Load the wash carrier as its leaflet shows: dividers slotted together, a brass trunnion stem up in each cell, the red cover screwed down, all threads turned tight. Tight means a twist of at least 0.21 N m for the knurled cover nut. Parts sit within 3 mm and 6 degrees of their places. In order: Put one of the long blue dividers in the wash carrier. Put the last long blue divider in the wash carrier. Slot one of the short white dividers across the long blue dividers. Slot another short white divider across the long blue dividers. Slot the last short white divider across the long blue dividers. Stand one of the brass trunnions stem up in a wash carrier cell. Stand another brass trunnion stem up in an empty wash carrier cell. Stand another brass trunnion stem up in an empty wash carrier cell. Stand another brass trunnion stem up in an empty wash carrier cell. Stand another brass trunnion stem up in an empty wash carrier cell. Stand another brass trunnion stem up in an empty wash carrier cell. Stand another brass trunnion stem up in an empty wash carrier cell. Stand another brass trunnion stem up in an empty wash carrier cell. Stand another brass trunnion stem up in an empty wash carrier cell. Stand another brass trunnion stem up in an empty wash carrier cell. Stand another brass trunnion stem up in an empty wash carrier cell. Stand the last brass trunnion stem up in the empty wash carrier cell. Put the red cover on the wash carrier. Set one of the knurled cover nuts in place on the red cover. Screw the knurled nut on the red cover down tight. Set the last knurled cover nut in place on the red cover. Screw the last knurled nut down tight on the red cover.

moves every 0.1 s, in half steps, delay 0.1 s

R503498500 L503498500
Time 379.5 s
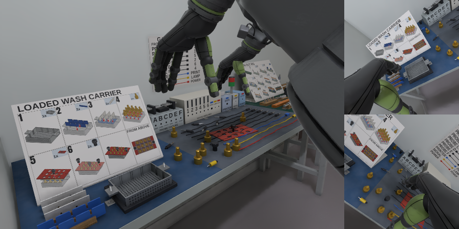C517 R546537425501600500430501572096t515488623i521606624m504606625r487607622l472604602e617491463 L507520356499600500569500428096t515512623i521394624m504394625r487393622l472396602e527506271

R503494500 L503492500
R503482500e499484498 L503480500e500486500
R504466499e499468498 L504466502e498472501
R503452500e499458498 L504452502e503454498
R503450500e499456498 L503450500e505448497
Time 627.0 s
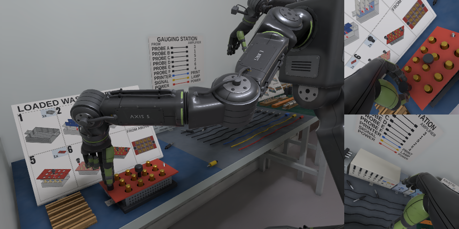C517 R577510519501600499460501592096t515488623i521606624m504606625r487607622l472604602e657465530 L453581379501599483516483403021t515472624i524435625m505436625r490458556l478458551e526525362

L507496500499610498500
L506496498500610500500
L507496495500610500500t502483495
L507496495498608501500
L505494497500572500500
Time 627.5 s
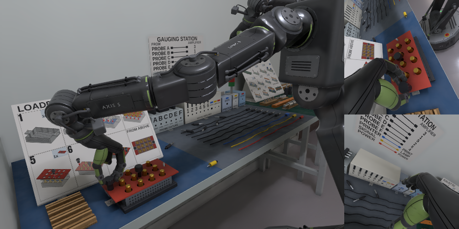C517 R577511519501600499460501592096t515488623i521606624m504606625r487607622l472604602e657465530 L453581379485598490424482438021t515472624i524436625m505436625r490457556l478458551e510516376

L505494497500528500500
hold
hold
Lt500486496i499507498m500507497
L504496499500498500500t500494499i499503500m500503499
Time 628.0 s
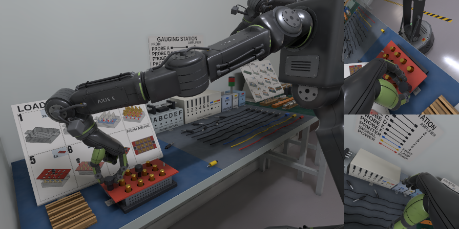C517 R577510519501600499460501592096t515488623i521606624m504606625r487607622l472604602e657465530 L453581379483598494412482457021t515472624i524435625m505436625r490457556l478458551e510515377

L504496499500496500500t500501500i500499500m500499500
L504496499500494503500t500503500i500497500m500497500
L506498501500480503500t500505500i500496500m500496500
L506498501500462500500i500496500m500496500
L504498502500432500500i500498500m500496500
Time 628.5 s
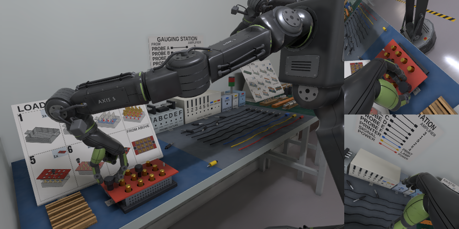C517 R577510519501600499460501592096t515488623i521606624m504606625r487607622l472604602e657465530 L453581379484598492417482447029t515475624i524431625m505432625r490457556l478458551e511516376

L504498502500404500500i500498500r500503503l500501501e536520457
L503498500500392500500t500501500m501498500r500502506l501502505
L502496499501390502500r500501505l500502504
L500496500501390502500r500500503l501501506
L500496500500388500500r500500502
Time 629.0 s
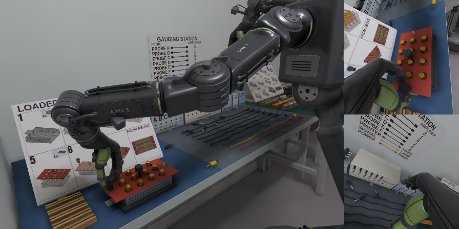C517 R577510519501600499460501592096t515488623i521606624m504606625r487607622l472604602e657465530 L453581379497598483493483402034t515478624i524429625m506428625r490459561l478460555e525525363

L500496500500390500500r500500502l501501504
L502498499500390500500r500500502l500500502
L500498500500390500500r500500502e552538488
L500498500500390503500r500500502l500500501
L500498500500390500500r500500502e530536508
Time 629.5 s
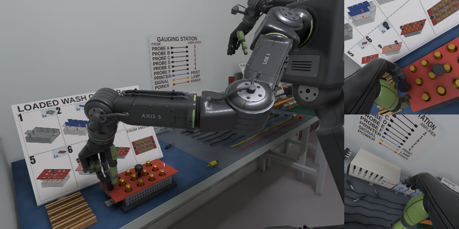C517 R577510519501600499460501592096t515488623i521606624m504606625r487607622l472604602e657465530 L453581379514598490581482445034t515478624i524429625m506428625r490460564l478461559e540535357

L502498499500390500500
L502498499500390500500
L502498499500390500500
L503498498499390498500
L503498498499390498500e463514541
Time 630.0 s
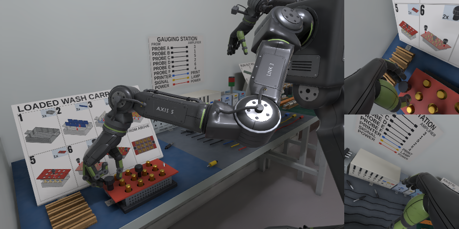C517 R577510519501600499460501592096t515488623i521606624m504606625r487607622l472604602e657465529 L453581379516598506593483533034t515478624i524429625m506428625r490460566l479461560e542542362

L503498498499390498500
L505498497499388498500e448504554
L506498498499390498500
L507498500499396498500
L506498501500436497500
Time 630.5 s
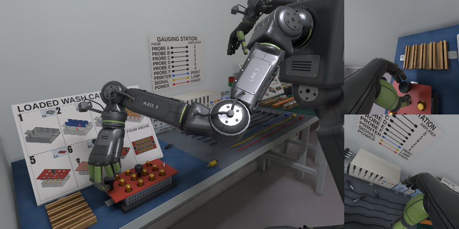C517 R577510519501600499460501592096t515488623i521606624m504606625r487607622l472604602e657465529 L453581379501598518509482598034t515478624i524429625m506428625r490460566l479461560e528545379

L504496499500478497500
L503496498
hold
Lt500496500i500505500m500505500
hold
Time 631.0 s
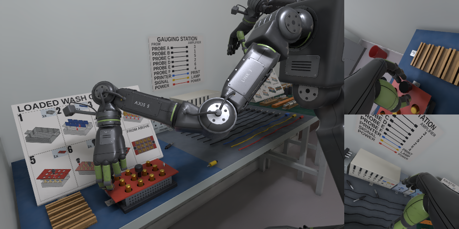C517 R577510519501600499460501592096t515488623i521606624m504606625r487607622l472604602e657465530 L453581378499598518490482598034t515478624i524429625m506428625r490460566l479461560e526545381

L500498500498502501500i500505500m500505500
Lt500497500i500505500m500505500
L502498499500502500500t500497501i500505500m500505500
L503498500500504500500i499500500m500500499
Lt501495499i499503499m500503498l500500499
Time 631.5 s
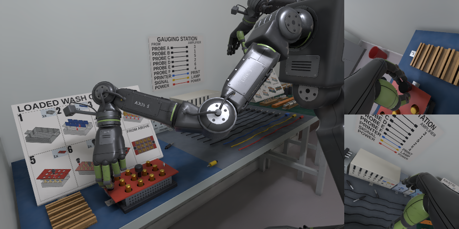C517 R577510519501600499460501592096t515488623i521606624m504606625r487607622l472604602e657465530 L453581378499598517491483598024t515474625i524435626m506435626r490460566l479461560e526545381

Lt501487496i499507498m500507497r500500497l501500497
L503498500500504500500t502482493i499511496m499511496
L503498500500516500500t501483494r500500497
L503496500503532500500t501482495i498512497m500511497r500500497l501500497
L500496500503564500500t501482495m500510497e528496456
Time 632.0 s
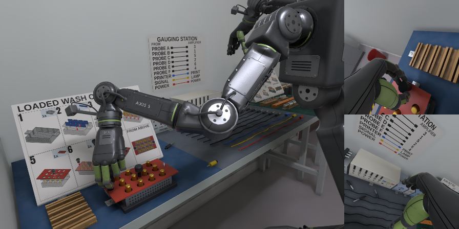C517 R577511519501600499460501592096t515488623i521606624m504606625r487607622l472604602e657465530 L453581379501599517501483599021t516471624i524435625m506436625r490460563l479461557e528545379

L500496500500594500500r500500497
L501498502500608500500t501481494i498511497r500500497l500500498
L501498502503610500500
L502498503503612500500e539478448
L502498503501610502500r499499498l500499498
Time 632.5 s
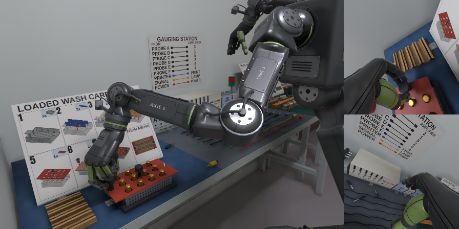C517 R577510519501600499460501592096t515488623i521606624m504606625r487607622l472604602e657465529 L453581379514598510579482559021t515472624i524436626m506436625r491460559l479461553e540542363

L502496503503610500500
L504496502502610499500
L504496502500608500500
L505496504500606500500r500498499l500499499
L506496501502606499500
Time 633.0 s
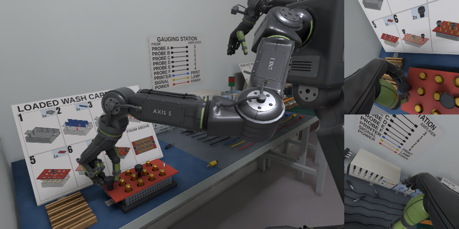C517 R577510519501600499460501592096t515488623i521606624m504606625r487607622l472604602e657465530 L453581379516598494594483472021t515472624i524436626m506436625r490459557l479460552e541535357

L506496501502606499500
L506496501502606499500
L506496501502608499500
L507496500500612500500
L507496500500612500500
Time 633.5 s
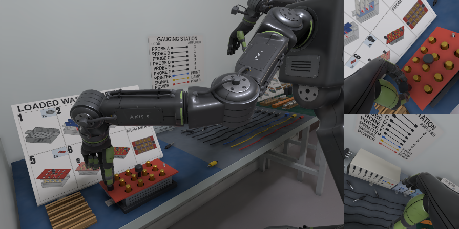C517 R577510519501600499460501592096t515488623i521606624m504606625r487607622l472604602e657465530 L453581379503599484526483405021t515472624i524436626m506436625r490458556l478459551e529527361

L506496498500612500500
L506496498500610500500
L506496498498610501500
L505496497498608501500
L505494497500572500500
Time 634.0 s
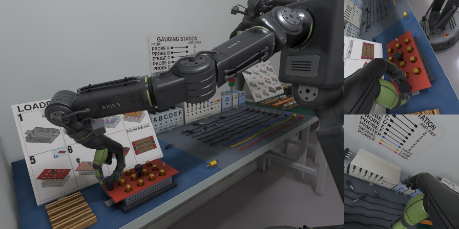C517 R577510519501600499460501592096t515488623i521606624m504606625r487607622l472604602e657465530 L453581379485598490424483438021t515472624i524436626m506436625r490458556l478459551e510516377

L503494498500528500500
L504496499498506501500
hold
hold
Lt500483495i499509497m500508497l500499500
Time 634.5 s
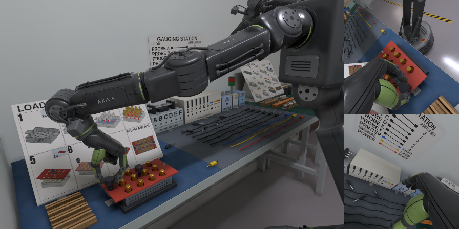C517 R577510519501600499460501592096t515488623i521606624m504606625r487607622l472604602e657465530 L453581379484598493412483457021t515472624i524436626m506436625r490458556l478459551e509515378

L503496500501498502500t500493498i499504499m500503499
L503496500501496502500t500501500i500499500m500499500l500501500
L503496500500494500500t500503500i500497500m500497500l500501500
L504496499500482500500t500505500i500496500m500496500
L506498501498462501500t500507500i500493500m500493500r500500503l500500502
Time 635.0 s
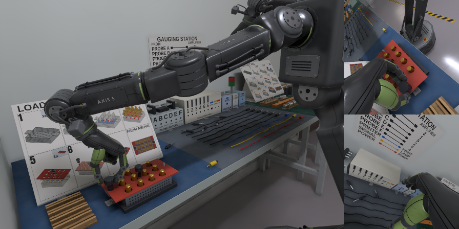C517 R577510519501600499460501592096t515488623i521606624m504606625r487607622l472604602e657465530 L453581379485599493415483450027t515475624i524433626m506433626r490457556l478459551e509515378

L506500501498432501500t500504500r500501504l501501503
L504498502500406500500t500501500i500497500m500497500r500502507l501502506
L503496500501394502500l501501505e550528445
L502496499500390500500r500500504
L502496499500390500500m501500500r500500502
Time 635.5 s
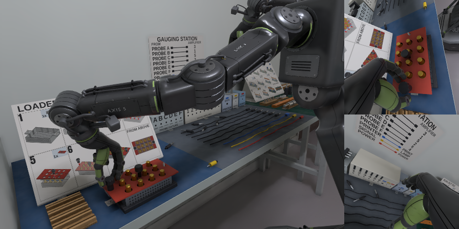C517 R577510519501600499460501592096t515488623i521606624m504606625r487607622l472604602e657465530 L453581379496599483482483403036t515478624i524428626m506428626r490459563l478461557e521522366

L500498500500390500500r500500502l500500502
L500498500498390501500
L502498499498392501500
L502496499501392502500r500500501
L502496499501390502500l501500501e543542499
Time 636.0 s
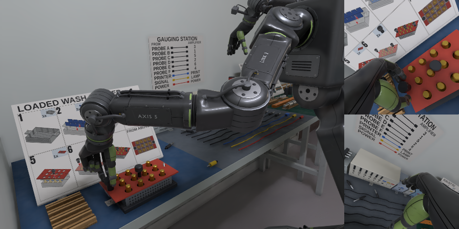C517 R577510519501600499460501592096t515488623i521606624m504606625r487607622l472604602e657465530 L453581379512598488574483435036t515478624i524428626m507428626r490459565l478461559e538532357

L500498500500390500500
L500500500500390500500
L502500499500390500500
L503498498500390500500
L503498498500392500500
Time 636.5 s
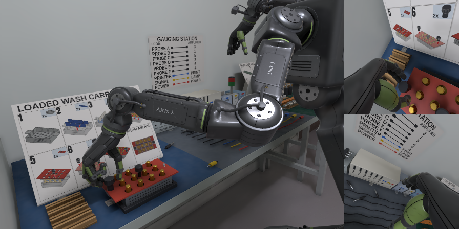C517 R577510519501600499460501592096t515488623i521606624m504606625r487607622l472604602e657465530 L453581379517599504596483521036t515478624i524428626m507428626r490459566l479461560e542540360

L503498498499392498500e464516543
L504498499499390498500
L504498499499390498500e448506554
L504498499500390497500
L504498499499398498500
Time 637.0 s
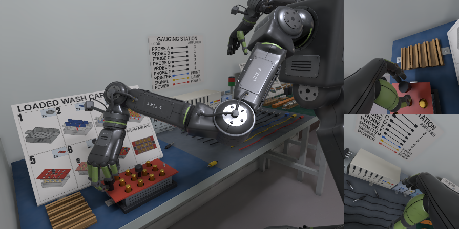C517 R577511519501600499460501592096t515488623i521606624m504606625r487607622l472604602e657465529 L453581379503598518521482596036t515478624i524428626m507428626r490459566l479461560e531545375

L506498501499436498500
hold
L504496499500498497500
hold
hold
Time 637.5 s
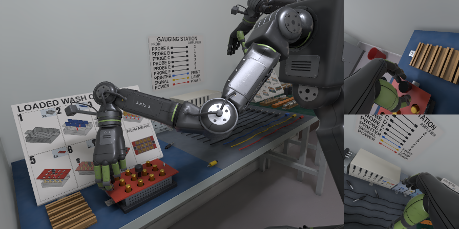C517 R577510519501600499460501592096t515488623i521606624m504606625r487607622l472604602e657465530 L453581379499598518493482598036t515478624i524428626m507428626r490459566l479461560e527545380

L502498499t500496501i500506500m500506500
L502498499500502500500
L502498499t500495500i500507500m500506500
L502498499501502502500t500494500i500507500m500506500
L503498500501504502500t500494499i500502499m500501499
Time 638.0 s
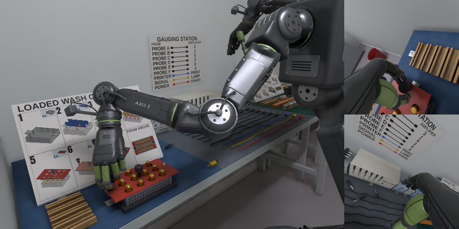C517 R577510519501600499460501592096t515488623i521606624m504606625r487607622l472604602e657465530 L453581379500598518494482598026t515474625i524434626m507433626r490459566l479461560e527545380

Lt500498499i499503499m500502499
L503498500500502500500t501491498i499506498m499505498r500500499l500500499
L503498500500504500500t501485495i498511497m499509497r500500497l500500497
L503496500500514500500t502480494i498513497m499511496
L503496500500532500500r500500497l501500497
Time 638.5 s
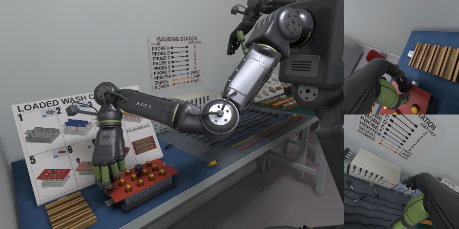C517 R577511519501600499460501592096t515488623i521606624m504606625r487607622l472604602e657465530 L453581379500598518501482598021t516471624i524435626m506435625r490459564l479461557e528545379

L500496500500564500500t501481494i498513496r500500497l501499498e528494456
L500498500503594500500l501499498
L501496502503608500500i498512496r500500497l500500498
L501496502501610502500t501481494l500500498
L500496503500610500500r500500497l500500498e536476450
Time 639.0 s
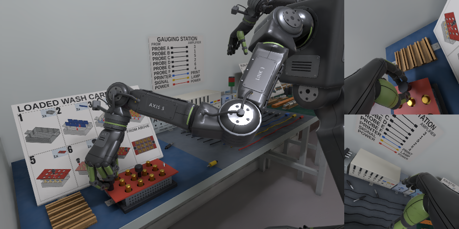C517 R577510519501600499460501592096t515488623i521606624m504606625r487607622l472604602e657465529 L453582379513598512574482565021t515471624i524435626m506436625r490459560l479460554e538543366

L502496503500608500500
L502496503503608500500r500499497l500499498
L502496503503610500500
L504496502501608502500
L504496502501606502500
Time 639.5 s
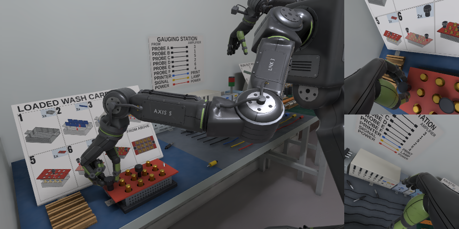C517 R577510519501600499460501592096t515488623i521606624m504606625r487607622l472604602e657465530 L453582379516599494594483469021t515471624i524435626m506435625r490459557l479459552e541535357

L504496502502606499500t500481494r499499499l500499499
L504496502502608499500
L506496501500608500500
L506496501500610500500
L506496501500610500500
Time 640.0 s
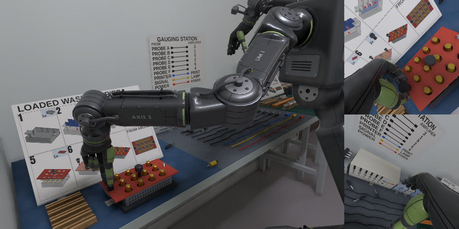C517 R577510519501600499460501592096t515488623i521606624m504606625r487607622l472604602e657465530 L453582379503599483523483404021t514471624i524436626m506436625r490458556l478458551e528526361

L506496501500610500500
L506496498500610500500
L506496498500610500500
L506496498500610500500
L505494497500606500500
